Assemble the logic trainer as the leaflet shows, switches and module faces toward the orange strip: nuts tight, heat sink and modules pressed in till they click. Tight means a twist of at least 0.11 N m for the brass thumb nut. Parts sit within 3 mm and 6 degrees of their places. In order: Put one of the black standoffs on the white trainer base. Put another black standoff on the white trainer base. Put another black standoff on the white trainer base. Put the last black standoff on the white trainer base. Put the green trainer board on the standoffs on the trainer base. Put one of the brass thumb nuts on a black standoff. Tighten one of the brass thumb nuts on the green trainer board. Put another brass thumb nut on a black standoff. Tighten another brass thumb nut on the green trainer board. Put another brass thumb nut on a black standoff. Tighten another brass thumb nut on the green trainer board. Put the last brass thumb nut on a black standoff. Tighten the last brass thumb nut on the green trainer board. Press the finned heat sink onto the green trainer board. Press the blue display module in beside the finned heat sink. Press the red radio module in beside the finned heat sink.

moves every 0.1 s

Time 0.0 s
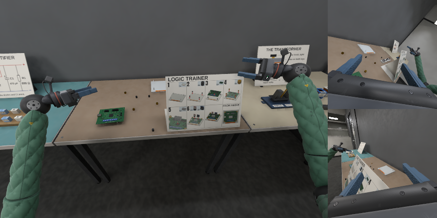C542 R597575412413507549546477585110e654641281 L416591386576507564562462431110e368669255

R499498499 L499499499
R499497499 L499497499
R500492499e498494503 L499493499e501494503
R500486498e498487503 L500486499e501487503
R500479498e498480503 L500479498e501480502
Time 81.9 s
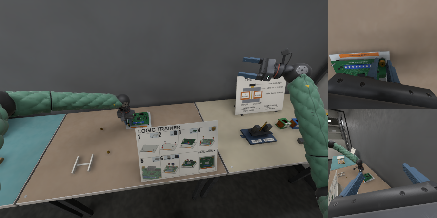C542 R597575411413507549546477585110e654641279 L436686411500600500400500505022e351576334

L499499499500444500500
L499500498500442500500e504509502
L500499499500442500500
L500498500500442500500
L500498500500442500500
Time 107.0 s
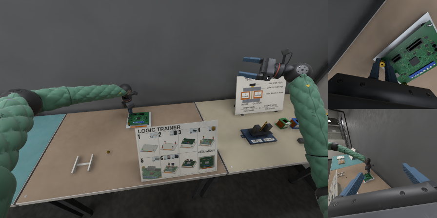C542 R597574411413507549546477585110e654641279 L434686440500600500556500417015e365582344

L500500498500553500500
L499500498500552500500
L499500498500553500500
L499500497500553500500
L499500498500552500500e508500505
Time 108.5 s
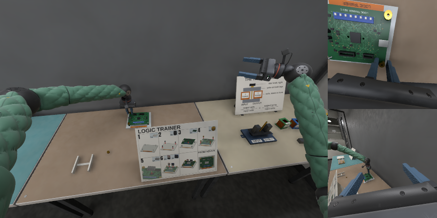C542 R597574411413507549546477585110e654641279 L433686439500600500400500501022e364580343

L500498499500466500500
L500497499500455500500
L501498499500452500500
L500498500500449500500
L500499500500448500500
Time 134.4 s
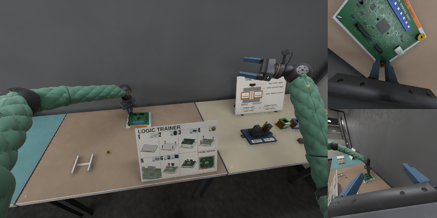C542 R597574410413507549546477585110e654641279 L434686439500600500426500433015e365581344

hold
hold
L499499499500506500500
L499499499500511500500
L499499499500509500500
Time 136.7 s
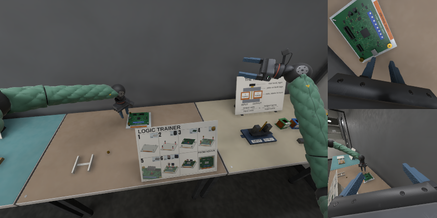C542 R597574411413507549546477585110e654641279 L429675418500600501445501417038e349573333

L485509445499480500500e475503475
L486508445499480500500e476500475
L486508444500480500500
L486507445500480500500
L486507445499479500500
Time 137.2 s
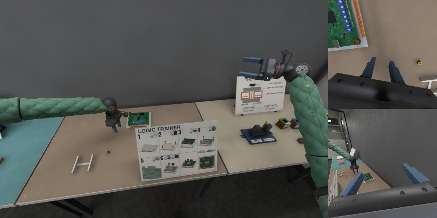C542 R597574411413507549546477585110e655641279 L422679390500600501478501403038e334573317

L486507445499479499500
L487507446500480499500e481503471
L486508446500481500500e482501471
L487508448499481500500e485503473
L489508456499484500500e488504477
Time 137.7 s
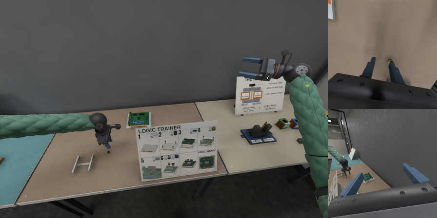C542 R597574411413507549546477585110e655641280 L416683364500600500513500401038e323574299

L493509469499488500500e493505486
L497507483500493500500e498502496
L499505492500496500500e502504502
L500502497e502502504
hold
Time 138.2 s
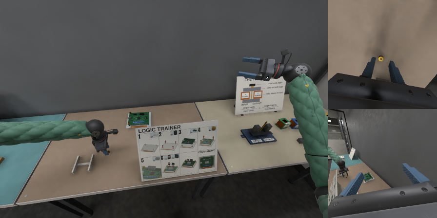C542 R597574411413507549546477585110e655641280 L414686358500600500523500403038e320575294

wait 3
L500499499
hold
hold
L501499499
hold
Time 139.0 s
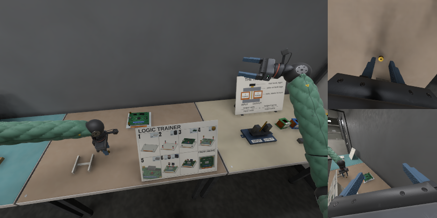C542 R597574411413507549546477585110e655641280 L414686358500600500522500403038e320574294

L501499499
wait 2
L500504501
L500509503
L500512503
L500510501
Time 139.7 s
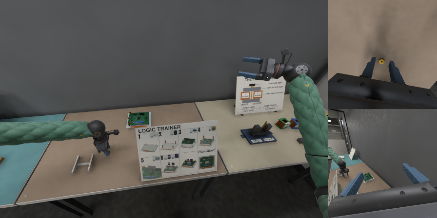C542 R597574411413507549546477585110e655641280 L414690359500600500522500403038e321576296

L501508499
L501505499
hold
hold
L500499499500500500462
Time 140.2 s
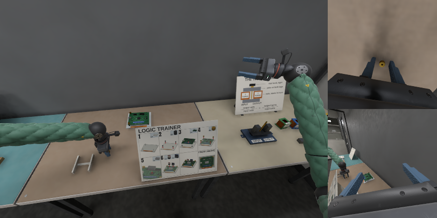C542 R597574411413507549546477585110e655641280 L415693359500600500522500403038e322577297

hold
hold
L500498499
hold
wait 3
L502492501500497500500
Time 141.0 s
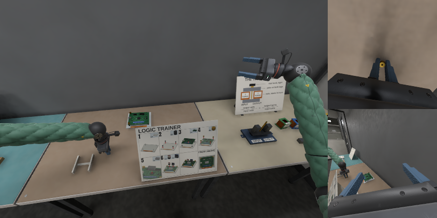C542 R597574411413507549546477585110e655641280 L414693359500600500522500403015e322577296

L505485504500493500500
L515481514500488500500
L526483524500484500500
L533486532500481500500
L535490534500480500500e528507541
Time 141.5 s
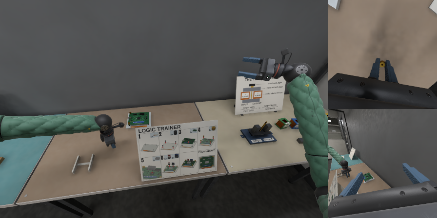C542 R597574412413507549546477585110e655641280 L423686368500600500543500410015e327578305

L536491535501480500500
L536491534501480500500
L535491533500479500500
L535491533500480500500
L535492534501480500500e535508536
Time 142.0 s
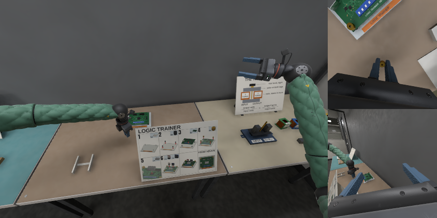C542 R597574411413507549546477585110e654641279 L441682386500600499573499431015e341582322

L535492534501480500500e536506535
L535491534500480500500
L535491534500480500500
L535492534501480500500
L533493533501480500500
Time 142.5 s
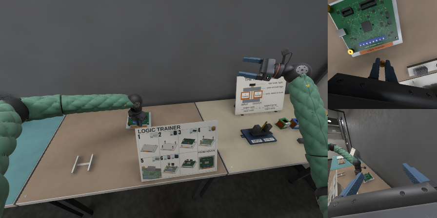C542 R597574411413507549546477585110e654641279 L459678404500600500592500461015e358585338

L530494529501482500500
L524498523500486500500
L514501515500491500500
L506502507501495500500
L501502501
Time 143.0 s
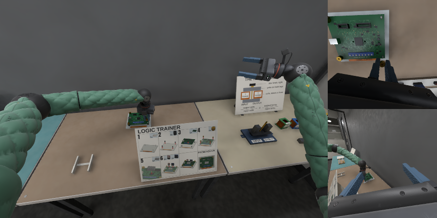C542 R596574411413507549546477585110e654641279 L470678414500600500599500483015e369588345

L499500499500499500500
hold
hold
hold
hold
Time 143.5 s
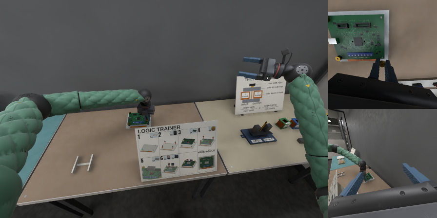C542 R597574411413507549546477585110e654641279 L470679415500600500599500484015e370588345

L499499499
hold
L498499499
hold
L498498499
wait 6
L500503500
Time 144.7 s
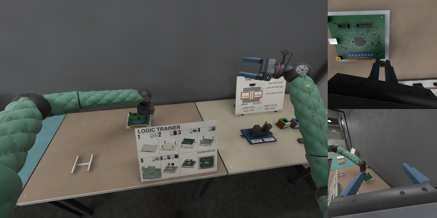C542 R597574411413507549546477585110e654641279 L470678415500600500599500484015e369588345

L500508502
L500510502
L500509501
L500506500
L500503499
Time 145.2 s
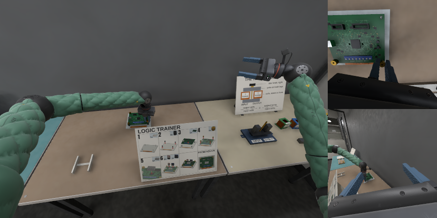C542 R597574411413507549546477585110e654641279 L470683416500600500599500484015e371591345

L499501499
L499502499
L499503499
L500504499
L499504499e508503504
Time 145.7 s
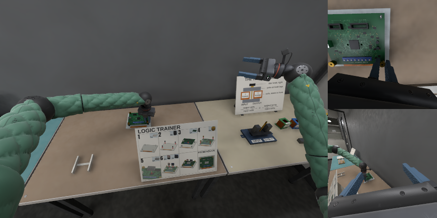C542 R597574411413507549546477585110e654641279 L470685416500600500599500484015e372592345

L499503499e507503503
Le506504502
hold
hold
L500500499501517499500
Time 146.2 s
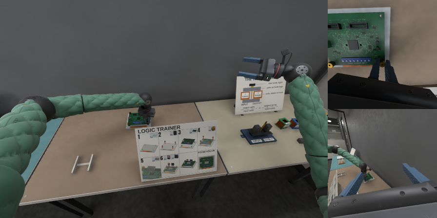C542 R597574411413507549546477585110e654641279 L470686416499600500599500484015e372592346

L500500499501535499500
L500500499500547499500e507494506
L500500498500551500500
L500500498500553500500
L500500498500554500500
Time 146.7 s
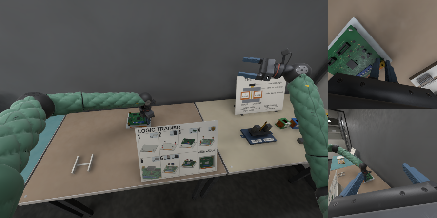C542 R597574411413507549546477585110e654641279 L471686416500600500560500420015e372588347

L500500498500554500500
L500500497501554500500e507493506
L499500497501553500500
L499500497500552500500
L499500497500552500500
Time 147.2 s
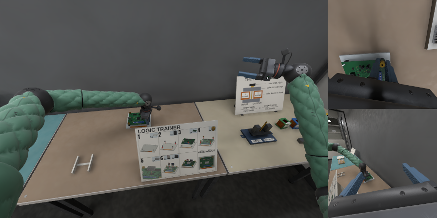C542 R597574411413507549546477585110e654641279 L471686415500600501471501404015e373583348

L499500497500553500500
L498500497500554500500
L498500498500554500500
L498500498500552500500e507495505
L498500498500551500500
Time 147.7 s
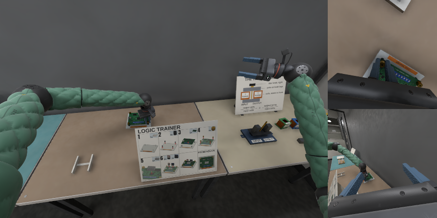C542 R597574411413507549546477585110e654641279 L470686415501600500406501467015e373580349

L498500498500542500500
L498500498500529500510
L499500498500515500507
L499500498500500500500
L499498499500479500500
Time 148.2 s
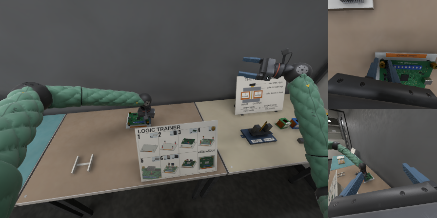C542 R597574411413507549546477585110e654641279 L470686414501600500400501509022e373579350

L499498499500461500500
L500498500500449500500
L500499500500445500500e507509502
L500499500500442500500
L501498500500441500500
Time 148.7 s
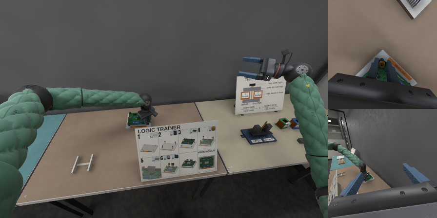C542 R597574411413507549546477585110e654641279 L471686415500600500427500432022e373582349

L500498500500441500500
L499499500500442500500
L499499500500441499500e505511500
L499499500500441499500
L499499500500443500500
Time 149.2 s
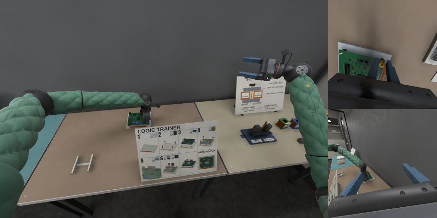C542 R597574411413507549546477585110e654641279 L471686415501600500522500402022e372586347

L499499500500442500500
L499498500500441500500e505511500
L499499500500442500500
L499499500500443500500
L498499499500442500500
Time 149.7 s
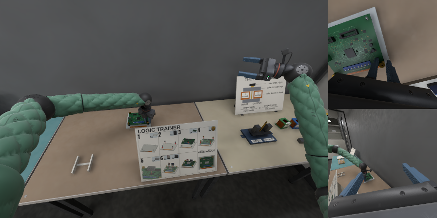C542 R597574411413507549546477585110e654641279 L471686416500600500595500468022e372591346

L497498499500442500500e504512498
L498499499500443500500
L498498499500442500500
L498500498500442500500e504513498
L498499498500441500500
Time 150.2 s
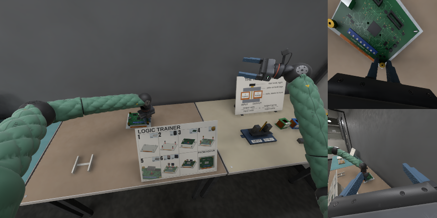C542 R597574411413507549546477585110e654641279 L470687416500600500576500565022e371596343

L499498498500443500500
L499499498500454500500
L499499499500468500478
L498499499500484500500
L499499499500498500500
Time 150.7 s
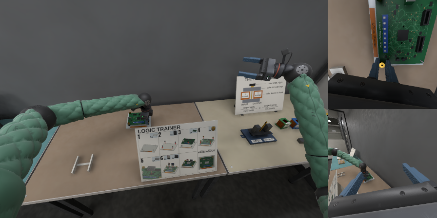C542 R597574411413507549546477585110e654641279 L470686415500600500516500599015e371601341

L499499499500520500500e506496505
L499499500500539500500
L500499500500551500500
L500499500501556500500
L500499500501557500500e507490508
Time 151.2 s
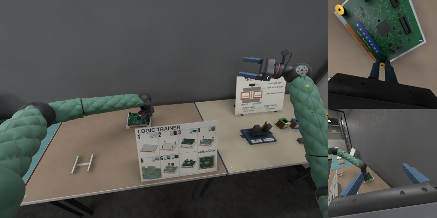C542 R597575411413507549546477585110e654641279 L470687416500600500574500567015e371597343

L500499500500557500500
L500499499500557500500
L501499499500558500500
L501499499501559500500
L501499498501559500500e507491507
